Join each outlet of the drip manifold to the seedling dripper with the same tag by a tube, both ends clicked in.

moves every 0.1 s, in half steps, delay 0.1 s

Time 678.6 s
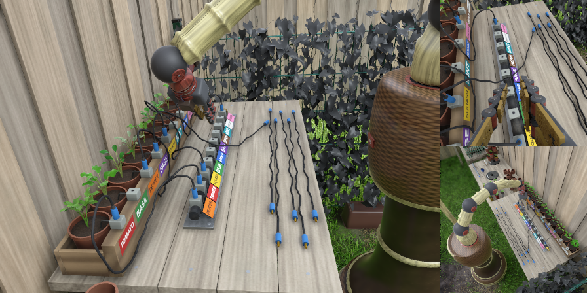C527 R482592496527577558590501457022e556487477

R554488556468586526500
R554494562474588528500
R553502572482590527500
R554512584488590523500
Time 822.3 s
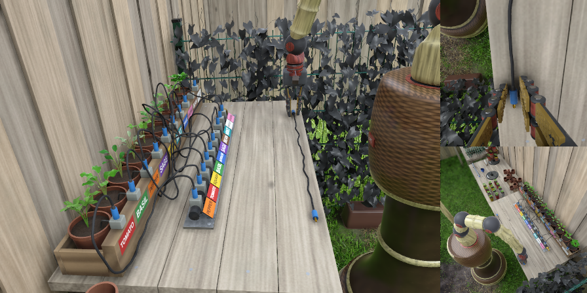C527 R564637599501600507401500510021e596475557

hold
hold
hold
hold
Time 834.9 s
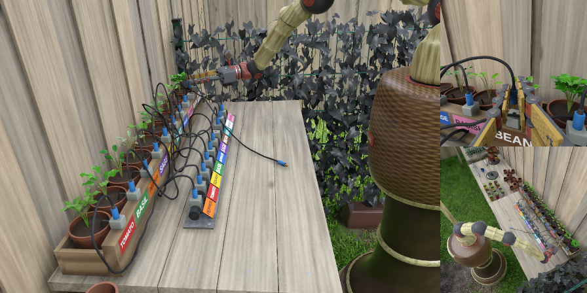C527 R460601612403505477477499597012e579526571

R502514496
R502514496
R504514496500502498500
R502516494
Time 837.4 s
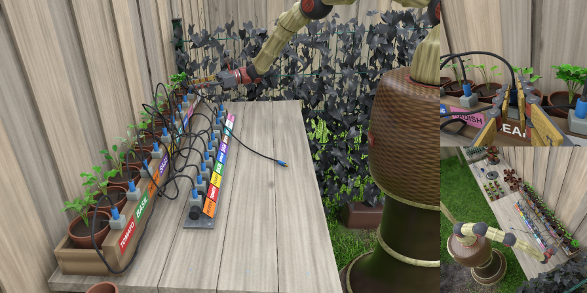C527 R460606612403506477477499597012e579529572

hold
R502504496502500494500
R502512494503500488500
R503524492503500482500
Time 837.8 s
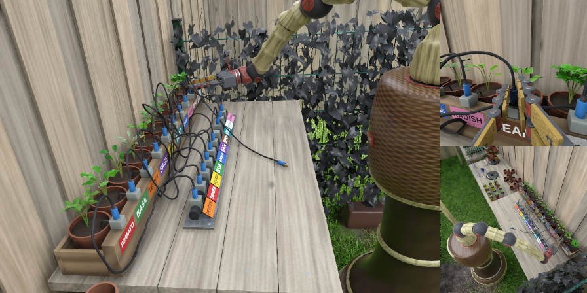C527 R460606612403509477477498597012e578528571

R501538488501500478500
R501548488502500476500
R503554486501500478500
hold
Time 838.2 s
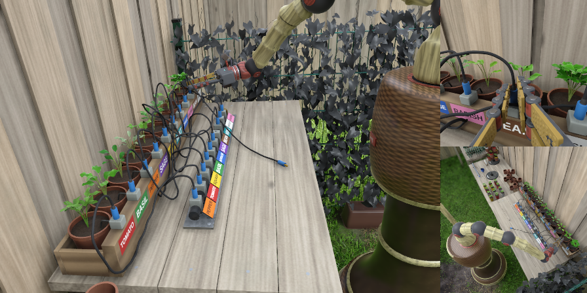C527 R459606612404517478477498597012e577525571

R503554486499500486500
hold
hold
hold
R505542488499500490500
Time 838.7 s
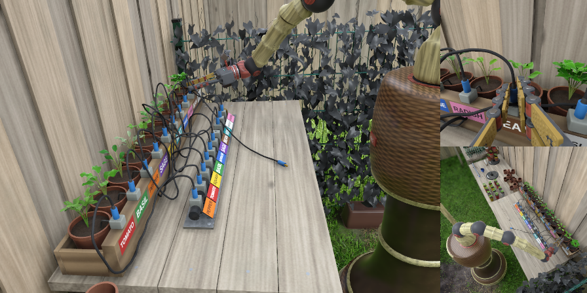C527 R459607612404519478477498597012e577524571

R503534488499500492500
R503522492498500494500
R502508494500500498500
R502500496
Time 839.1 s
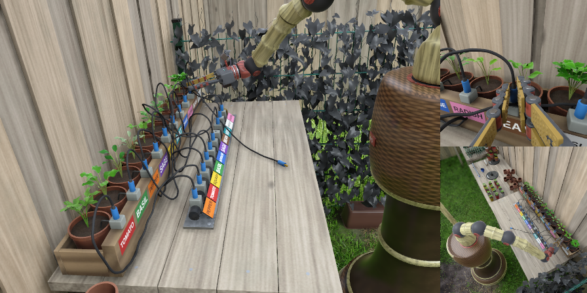C527 R459607612404518478477498597012e578524571

R502494496500502500500
hold
hold
R504492496
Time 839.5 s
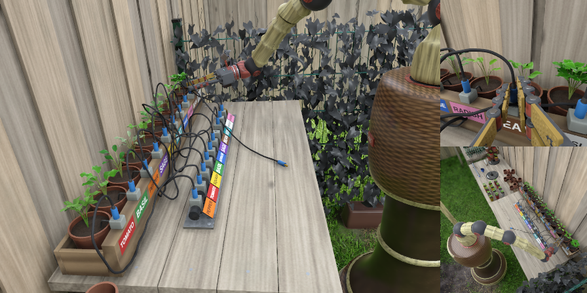C527 R459607612404518478477498597012e578522571

hold
hold
hold
R504492496500500500510
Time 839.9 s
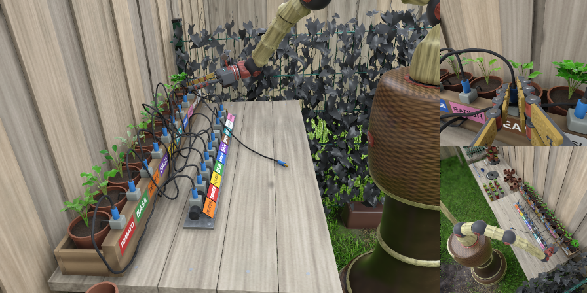C527 R459607612404518478478498597012e578521570

R504492496500500500507
hold
hold
hold
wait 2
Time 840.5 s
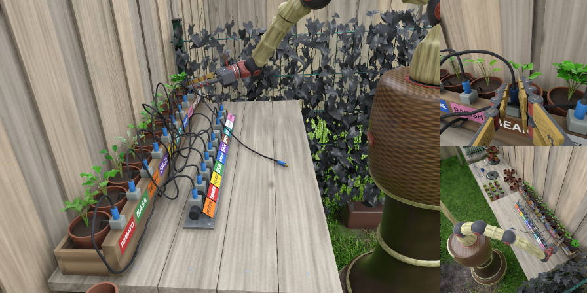C527 R460606612404518478478498597019e578521570

R500494500
R500486500
R502480500
R502482498
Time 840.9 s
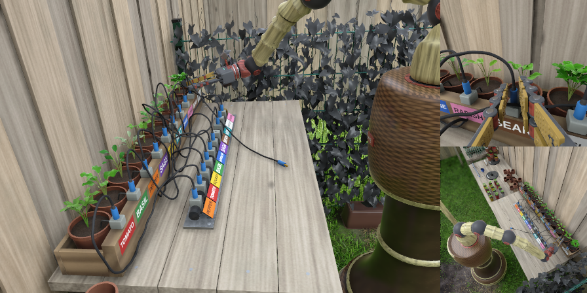C527 R459605612404519478478498597019e578520570

R502488498
hold
hold
hold
R502494498500500500481
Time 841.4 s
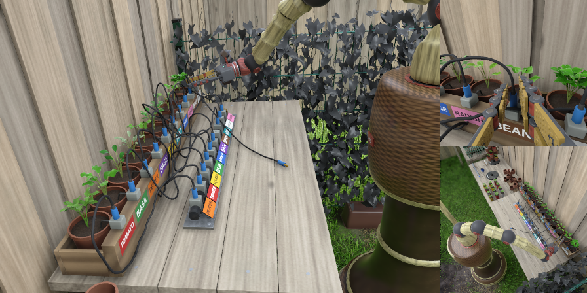C527 R459604612404519478478498597019e578519570

hold
hold
hold
hold
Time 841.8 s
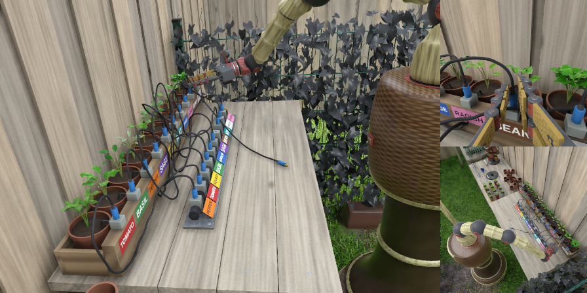C527 R459603612404519478478498597011e578519570

hold
hold
hold
hold
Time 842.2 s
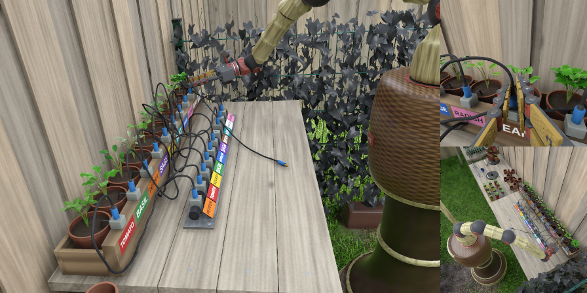C527 R459603612404519478477498597010e578519570

hold
hold
hold
R502502496
R504512494500500498500
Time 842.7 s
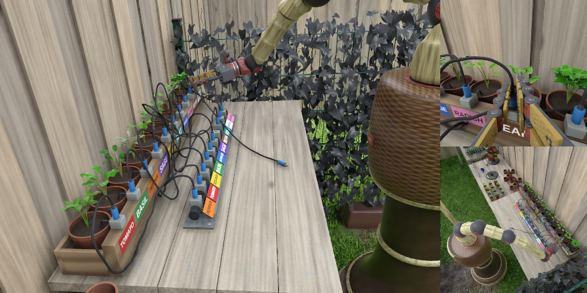C527 R459603612404518478477498597009e578519570

R505524492500500494500
R507538490501500490500
R507546488
R507554486499500488500
